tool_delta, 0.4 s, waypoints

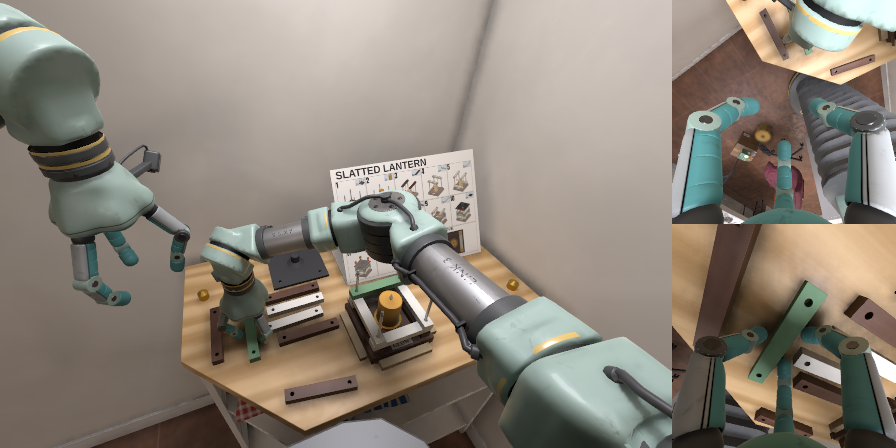R -183 587 375, 0 100 0, 94 0 35, 44, tips 0 -30 147, 26 15 146, -26 15 147. L -255 287 269, 0 100 0, 93 0 36, 63, tips 0 40 147, 35 -20 147, -34 -20 147. Base. Camera 602, 0 61 79, 100 0 0

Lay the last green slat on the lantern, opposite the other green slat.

R500500500500500500471t500510499i492495500m508495499 L500500500500500500501t500501500i500500500m500500500 B500500500
